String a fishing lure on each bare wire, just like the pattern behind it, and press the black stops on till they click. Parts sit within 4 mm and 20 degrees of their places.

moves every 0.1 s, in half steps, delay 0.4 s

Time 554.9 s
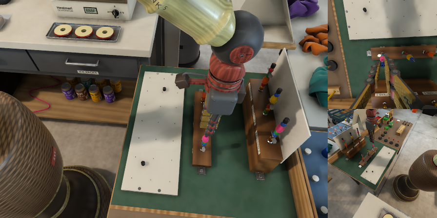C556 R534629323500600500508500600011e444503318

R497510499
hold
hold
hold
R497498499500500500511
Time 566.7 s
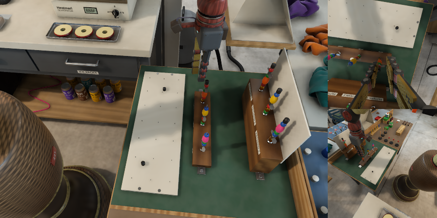C556 R530628371500600500486500599022e443506340

R443544522501460502500
R449540521503460501500
R459534517502462499500
R467526511500466500500
R477518508500470500500
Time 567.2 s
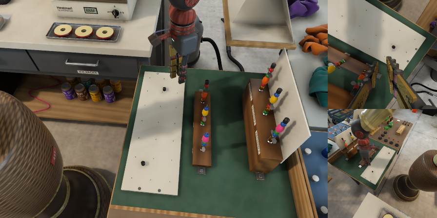C556 R514640378500600499452501588022e438505345

R485510502501480502500
hold
R499496498
hold
hold
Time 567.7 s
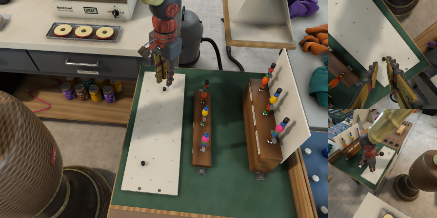C556 R504649383500600500426500567022e436507348

R499512498
R499528498
R498536497
R499530498
R498522497
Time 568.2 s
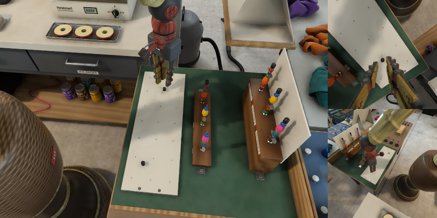C556 R504650383500600500423500564022e437507348

R498514497
R498506497
hold
hold
R499496498500500500478
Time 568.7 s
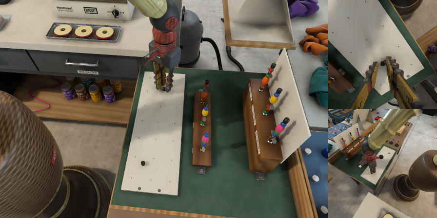C556 R504658383499600500423499564022e440512350

hold
hold
hold
hold
hold
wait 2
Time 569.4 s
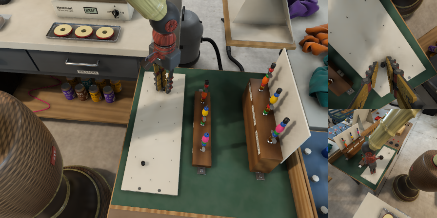C556 R504660383500600500423500564022e441512350

hold
hold
R499494498
R499482498
R498464497500502500500
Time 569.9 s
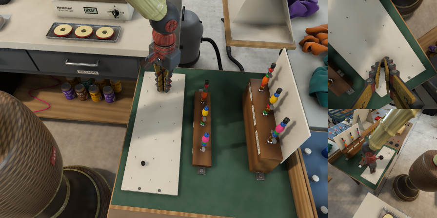C556 R504660383500600500423500564009e441512350

R504442491500516500500
R512428481500530500500
R525422465500538500500
R537422450500540500500
R547430439500540500500
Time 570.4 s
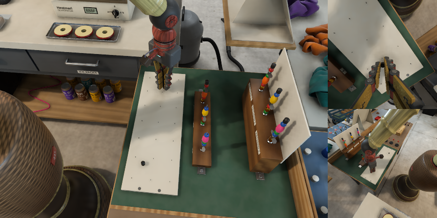C556 R504655383500600500425500566009e439511350

R553440433500538500500
R554450428498538501500
R557456426498540501500
R559464425499540498500
R559470425499538498500
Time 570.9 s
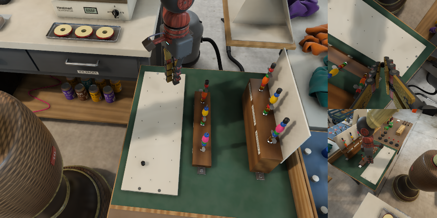C556 R513636372500600501452499588009e436502341

R551480432499538498500
R541490445500538500500
R529494463499532498500
R517496475499524498500
R508498486499514498500
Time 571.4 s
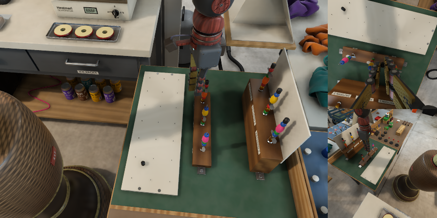C556 R529627353500600500486500599009e441502332

hold
hold
hold
hold
R496504498
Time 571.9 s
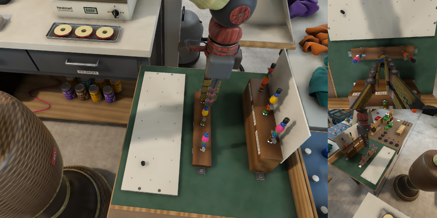C556 R535626345500600500509500600009e445505328

R496512498
R497516499
R499512498
R499510498
R498508497
R498508497
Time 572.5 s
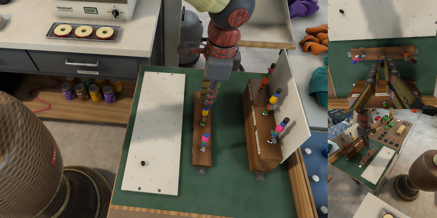C556 R535628345500600500508500600009e445505328

R498508497
R499508498
R497512499
hold
hold
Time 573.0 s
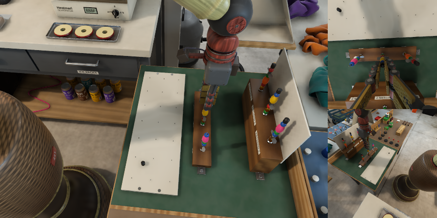C556 R535632345500600500508500600009e446507329

R498506497
R496502498
R496498498
R497494499
hold
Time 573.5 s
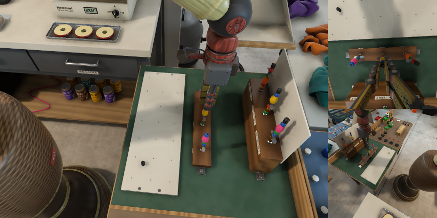C556 R535632345501600500508500600009e447507329

hold
hold
R496494498500500500513
hold
hold
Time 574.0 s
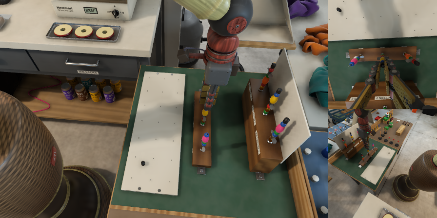C556 R535632345500600500508500600009e447507329

hold
hold
R499496498
hold
hold
R493496497
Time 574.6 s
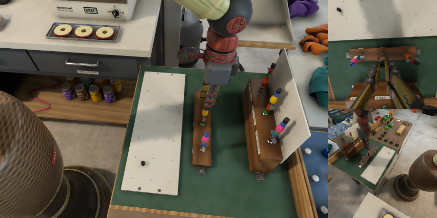C556 R535632345500600500508500600013e446507329

R485496498
R471494499
R453492501
R440498491
R430512468501502502500
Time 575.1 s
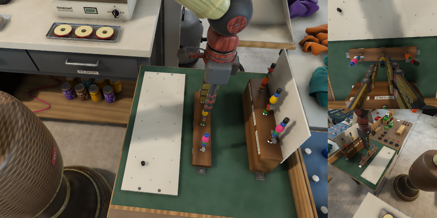C556 R535631345500600500508500600022e446507329

R425524446501504502500
R424532432501504502500
R427534430500504500500
R427536430500504500500
R427538430500504500500
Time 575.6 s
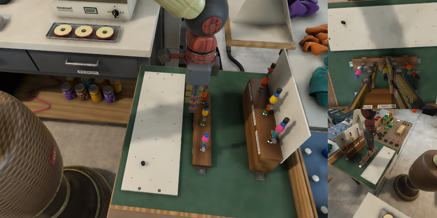C556 R522632343500600500509500600022e438501327

R426538428498504501500
R432534434498504501500
R444526445498504501500
R458520460498504501500
R470512472498504501500
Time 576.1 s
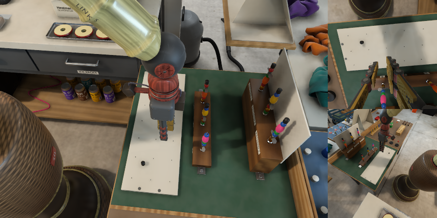C556 R503642325501600501513499599022e430497319

R480506484
hold
hold
hold
hold
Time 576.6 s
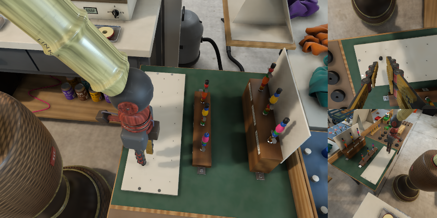C556 R490650312500600500517500599022e427496313

hold
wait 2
R500514500
R500530500e532518498
R497536499
R499530498
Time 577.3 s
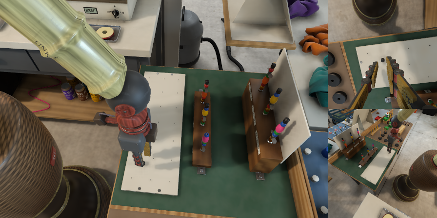C556 R489650312500600500517500599022e427496313

R497524499
R497514499
R497506499
hold
hold
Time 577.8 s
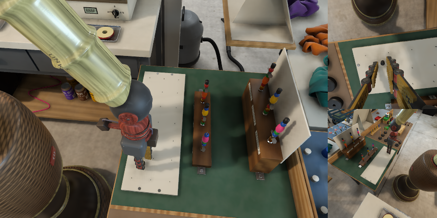C556 R489657312499600500517500599022e432500313

R500496500502500499478
hold
R497498499
hold
hold
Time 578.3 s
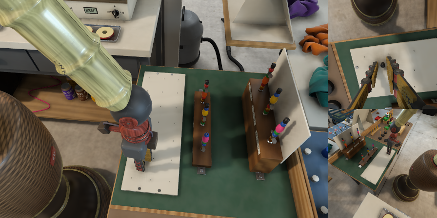C556 R489660312500600500517500599022e433501313

hold
hold
hold
hold
hold
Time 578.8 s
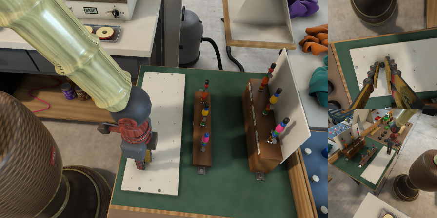C556 R489660312500600500517500599011e433501313

R499494498
R499482498
R500466500
R506446501
R515430505500498500500
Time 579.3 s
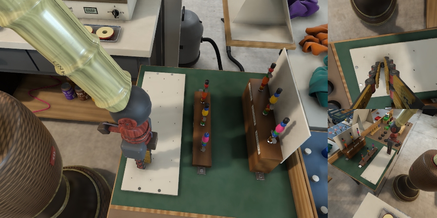C556 R489660312500600500517500599009e433501313

R534422509498496501500
R551424513499496503500
R567432516501496502500
R574442519
R578448519500496500500
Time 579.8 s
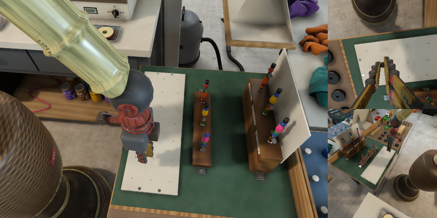C556 R491647312501600500516500599009e428496313

R581454520
R585462522501496497500
R585470522501496497500
R573480518
R559488515502498499500
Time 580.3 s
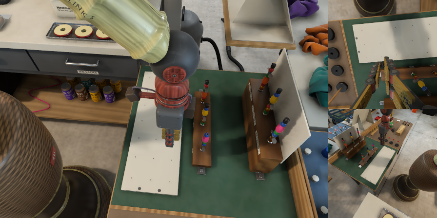C556 R508633317499600500513500599009e430494315

R542494511501496497500
R528496506
R511498502
R503496501500500500500
hold
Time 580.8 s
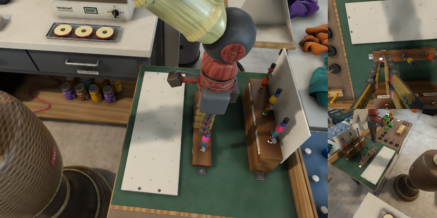C556 R531626322499600500510500600009e441500318

R497498499
hold
hold
R497504499e507518500
R496512498
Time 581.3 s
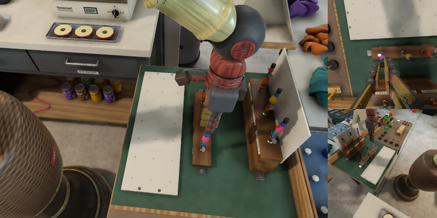C556 R534626323500600500509500600009e443502318

R496516498
R499510498
R497512499
R497512499
R497510499
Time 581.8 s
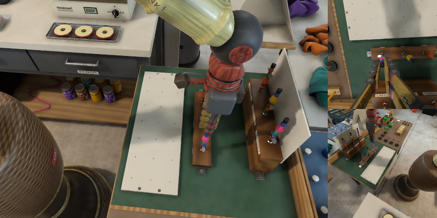C556 R533629323500600500509500600009e443504318

R497508499
R497508499
R497512499
hold
hold
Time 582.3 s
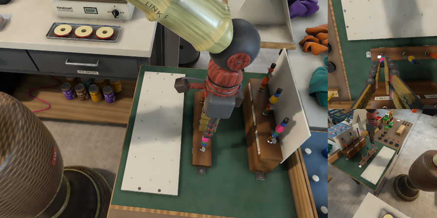C556 R533632323500600500509500600009e445505318

R497506499
R497500499
R497498499
R497494499
hold
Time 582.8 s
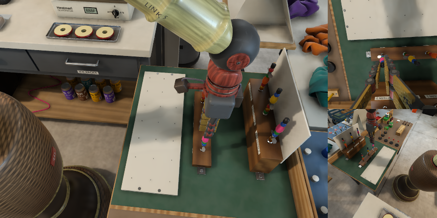C556 R533632323500600500509500600009e445506318

hold
hold
R497494499500500500513
hold
hold
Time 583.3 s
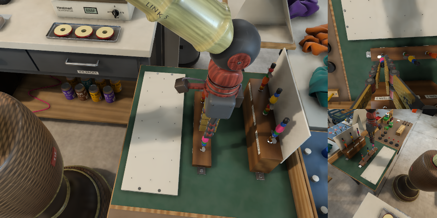C556 R533632323500600500509500600009e445505318

hold
hold
hold
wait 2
R497488499
R493468500
